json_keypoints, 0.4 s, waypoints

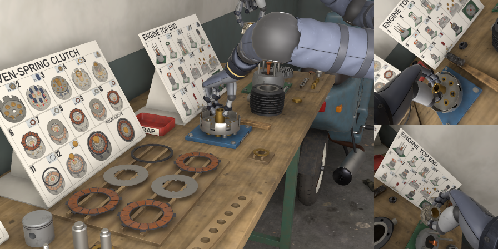R 586 -331 264, 0 0 -100, 100 -1 0, 38, tips 14 20 124, 24 72 125, 6 73 125, -10 43 56, -22 42 51. L 577 17 75, 2 2 -100, -92 40 -1, 19, tips 15 -29 124, 24 -63 125, 6 -63 125, -10 -42 56, -22 -42 51. Base. Camera 221 1205 532, 33 -87 -37, -93 -36 0
{"right": {"points": [586.2, -330.9, 384.0, 556.7, -330.8, 264.1, 614.9, -331.2, 263.9], "thumb": [14.3, 19.6, 124.1], "index": [23.5, 72.2, 125.3], "middle": [5.5, 73.4, 125.2], "ring": [-10.3, 42.9, 55.9], "little": [-22.0, 42.0, 50.9]}, "left": {"points": [574.6, 15.1, 195.4, 559.3, 24.8, 75.2, 595.0, 9.4, 75.7], "thumb": [15.2, -29.0, 124.0], "index": [24.2, -62.9, 125.2], "middle": [6.5, -63.0, 125.3], "ring": [-10.0, -42.1, 56.2], "little": [-22.0, -41.6, 50.8]}, "base": [0.0, 0.0, 0.000]}

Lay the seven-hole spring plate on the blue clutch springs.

{"right": {"points": [585.2, -330.9, 385.1, 563.1, -330.9, 265.2, 606.7, -331.2, 265.1], "thumb": [16.4, 47.5, 116.1], "index": [22.0, 58.4, 122.0], "middle": [5.8, 60.1, 120.3], "ring": [-10.6, 42.4, 55.6], "little": [-21.3, 41.2, 51.7]}, "left": {"points": [573.3, 15.4, 194.1, 556.6, 25.8, 73.8, 595.8, 8.9, 74.5], "thumb": [15.1, -26.4, 124.0], "index": [24.0, -65.4, 125.3], "middle": [6.7, -65.4, 125.4], "ring": [-10.5, -41.6, 56.9], "little": [-21.5, -41.6, 51.0]}}
